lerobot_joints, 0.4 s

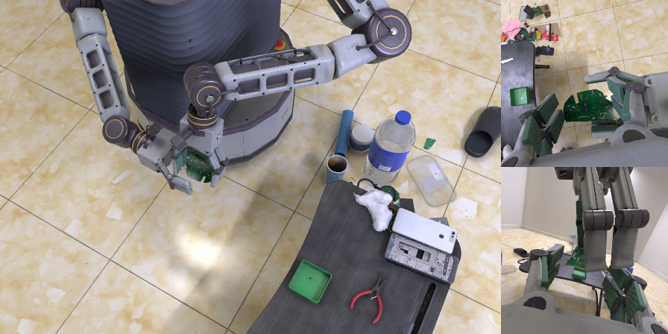R joints 30 0 -62 58 136 -41 65, 482 291 491, 2 100 1, 100 -2 1, 78. L joints 9 58 -27 124 40 -82 51, 490 307 527, 34 4 -94, 14 -99 1, 83. Torso joints 48. Camera 903 705 1500, -43 -26 -86, -50 86 -2
{"right_j1.pos": 29.8, "right_j2.pos": -0.3, "right_j3.pos": -62.2, "right_j4.pos": 57.9, "right_j5.pos": 136.1, "right_j6.pos": -40.5, "right_j7.pos": 65.3, "right_grip.pos": 69, "left_j1.pos": 8.8, "left_j2.pos": 58.4, "left_j3.pos": -27.2, "left_j4.pos": 124.0, "left_j5.pos": 40.0, "left_j6.pos": -81.8, "left_j7.pos": 51.0, "left_grip.pos": 74, "t1.pos": 47.8}

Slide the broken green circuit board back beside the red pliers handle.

{"right_j1.pos": 29.0, "right_j2.pos": 2.8, "right_j3.pos": -61.9, "right_j4.pos": 61.4, "right_j5.pos": 135.7, "right_j6.pos": -40.7, "right_j7.pos": 66.3, "right_grip.pos": 69, "left_j1.pos": 7.4, "left_j2.pos": 60.5, "left_j3.pos": -25.5, "left_j4.pos": 123.9, "left_j5.pos": 41.8, "left_j6.pos": -80.2, "left_j7.pos": 50.3, "left_grip.pos": 66, "t1.pos": 47.8}
